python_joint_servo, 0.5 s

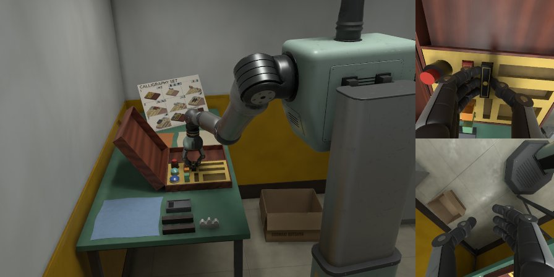R joints 86 47 -110 107 -68 -9 9, 470 -247 157, 0 0 -100, -77 64 0, 30, tips 0 -25 145, 23 23 147, 0 23 146, -23 23 146. L joints 39 3 4 45 30 -83 46, 659 332 56, 1 5 -100, -16 -99 -5, 15, tips 0 18 145, 23 -15 147, 0 -15 146, -23 -14 147. Torso joints 889. Base. Camera -769 545 858, 89 -18 -42, -22 -98 -4
right.servo_j([1.499, 0.818, -1.918, 1.862, -1.195, -0.159, 0.150])
right.gripper.move(0.030)
right.move_thumb(0.000, -0.025, 0.145)
right.move_index(0.023, 0.023, 0.147)
right.move_middle(0.000, 0.023, 0.146)
right.move_ring(-0.023, 0.023, 0.146)
left.servo_j([0.689, 0.044, 0.077, 0.782, 0.518, -1.442, 0.805])
left.gripper.move(0.015)
left.move_thumb(0.000, 0.018, 0.145)
left.move_index(0.023, -0.015, 0.147)
left.move_middle(0.000, -0.015, 0.146)
left.move_ring(-0.023, -0.014, 0.147)
torso.move(0.889)
base.move(0.000, 0.000, 0.000)

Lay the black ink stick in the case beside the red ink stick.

right.move_index(0.023, 0.023, 0.146)
right.move_middle(0.000, 0.023, 0.147)
right.move_ring(-0.023, 0.022, 0.146)
left.gripper.move(0.019)
left.move_thumb(0.000, 0.020, 0.145)
left.move_index(0.023, -0.016, 0.147)
left.move_middle(0.000, -0.017, 0.147)
left.move_ring(-0.023, -0.015, 0.147)
